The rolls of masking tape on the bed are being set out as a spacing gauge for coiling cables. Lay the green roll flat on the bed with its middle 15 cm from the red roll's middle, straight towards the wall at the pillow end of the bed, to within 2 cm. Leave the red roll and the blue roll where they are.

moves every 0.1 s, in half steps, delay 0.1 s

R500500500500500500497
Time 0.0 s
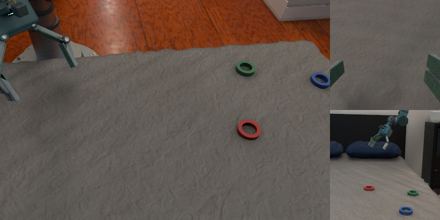C548 R435636390545581461438497422164e386443478

R514502503
R537504507500498500491
R563506513498494500500
R580506519498494500486
R593508524498494500500
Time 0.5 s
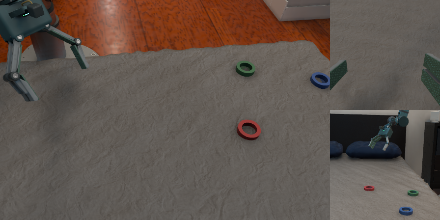C548 R445637393546580462440497420151e390443479

R600508530498492500494
R603510533498490500500
R602508537498490500494
R602510539498490500500
R601510543499490498494
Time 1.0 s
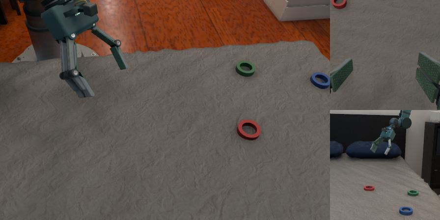C548 R473639402548580464446494416136e407446483

R601512543499490498500
R598512546499490498493
R597512548499488498500
R597512550499488498494
R597514552500490498500
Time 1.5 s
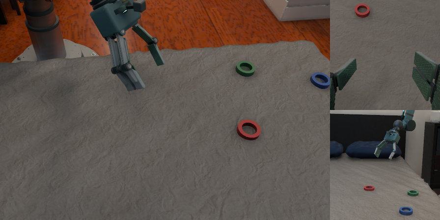C548 R501642414551579467454493412119e424450489

R594514555500490498494
R591514557499490498500
R591514559499490498494
R591516559499488498500
R588518560498488500496
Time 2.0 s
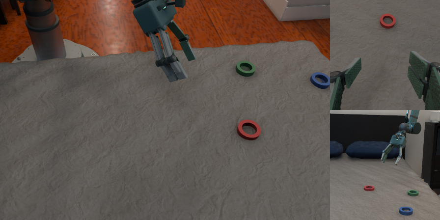C548 R527646430554579470461491408104e440455497

R585518564498490500500
R585518568499490498500
R585518568499490498500
R582520569500490498500
R579522573500490498500
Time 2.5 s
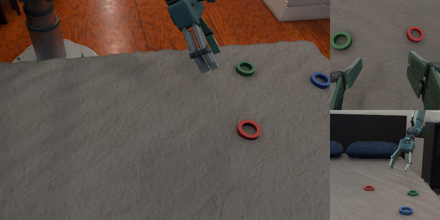C548 R551652448556578473470489405100e454461507

R576524576499490498500
R570526576499490498500
R565528573500490498500
R554526566500492498500
R540522555500494500500
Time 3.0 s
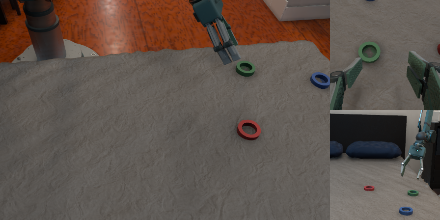C548 R570659469559578477478488403100e468469518

R529518544500496500500
R522516536
R515512524
hold
R500500502
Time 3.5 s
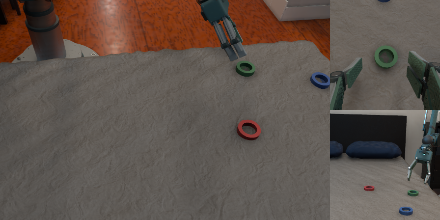C548 R577663479559577477479487403100e474474524

hold
hold
R512508495
R530520487
R543532482
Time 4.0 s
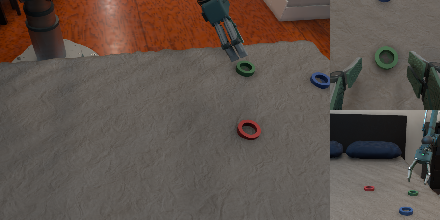C548 R579665478559577478480488403100e475474524

R546540480
R541540483
R532530487500500498460
R520520493500500498460
R514518495498500500460
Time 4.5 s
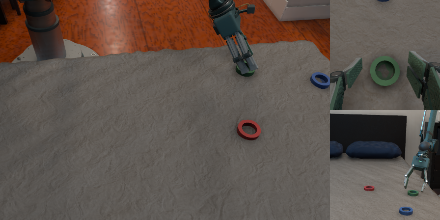C548 R590674474559578478480488403100e480486521

R507510498
R502504499500500500470
R500500500
hold
hold
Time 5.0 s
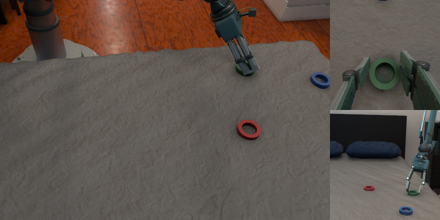C548 R591676473559577478480488403065e481489521

hold
hold
R497484495
R493466486
R483454469
R473456450500502500500
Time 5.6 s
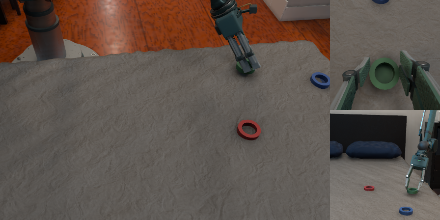C548 R590671471559578478480488403065e480485521

R459460431500504498500
R454468417500506498500
R450476410499508498500
R448482409498508500500
R448490407498508500500
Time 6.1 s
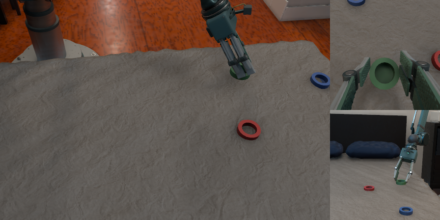C548 R578662450559577476476489404065e469477511

R448494407500508500500
R448496409498508500500
R448498409498508501500
R448502407498508501500
R448506407500508500500
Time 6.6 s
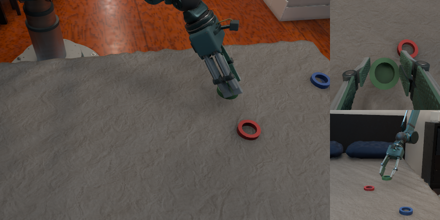C548 R564660424557578472470488405065e460476498

R448510409498508500500
R450514410498508501500
R452518417498506501500
R456522426500506500500
R466524443498506500500
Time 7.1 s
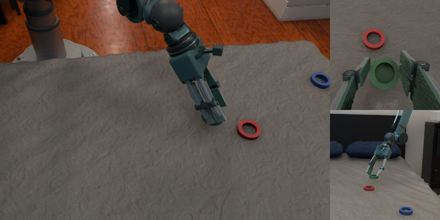C548 R550664400555577469464489407065e451481485

R475524457
R486524474
R492524484
R498514493
hold
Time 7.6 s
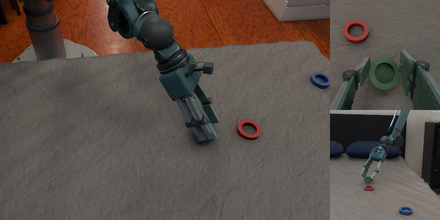C548 R545671391555577467462488408065e448488478

hold
hold
R501514502
R501526502
R500526500
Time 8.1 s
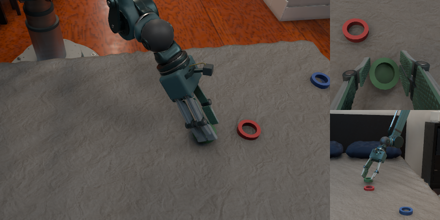C548 R545673391554577467462488408065e449489478

R500516500
R500508500
hold
hold
R500502500502502500525
hold
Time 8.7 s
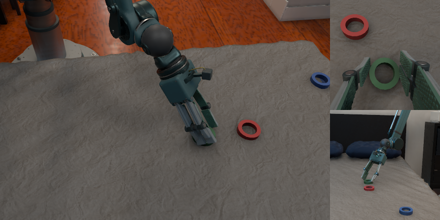C548 R545676391555577467462487408065e450493477

R500502500500500500500
hold
hold
hold
R498496501500500500510
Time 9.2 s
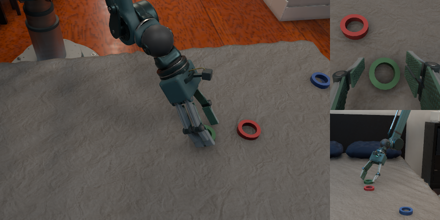C548 R545676391554577467462488408090e450493477

R493478504
R483456510
R473434516
R469424519
R468426521
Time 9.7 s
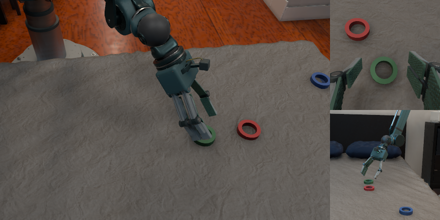C548 R542667393554577467462488408100e447484479

R471434520
R473444516
R476454513
R487474509
R497492503
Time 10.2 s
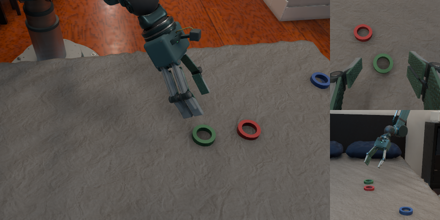C548 R533650398554577467462487408100e439467485

hold
hold
hold
hold
hold
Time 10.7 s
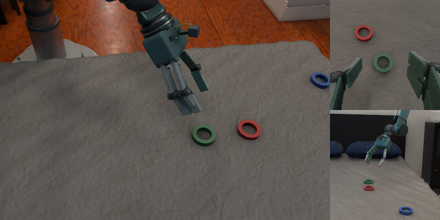C548 R533649398554577467462488408100e439466486

hold
hold
hold
hold
hold
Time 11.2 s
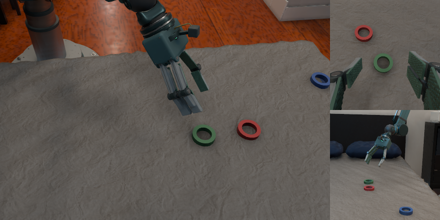C548 R533649398554577467462488408100e439466486

done
